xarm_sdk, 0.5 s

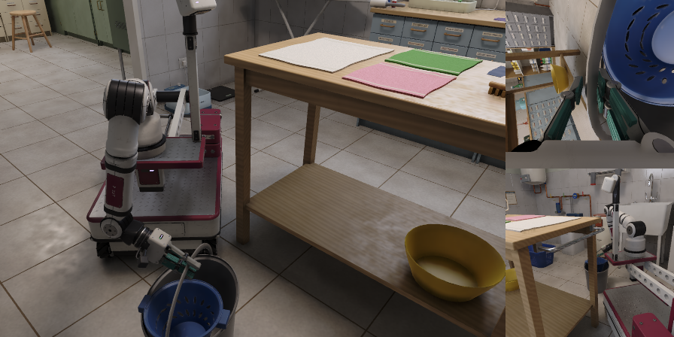R 822 203 384, 23 83 -51, -13 -49 -86, 22. Camera 1632 321 1178, -86 5 -50, 5 100 1
arm.set_servo_cartesian([821.7, 203.4, 384.4, -120.3, -0.3, -15.3])
arm.set_gripper_position(156)

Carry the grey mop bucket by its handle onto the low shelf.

arm.set_servo_cartesian([822.2, 203.7, 384.5, -120.4, -0.3, -15.4])
arm.set_gripper_position(0)
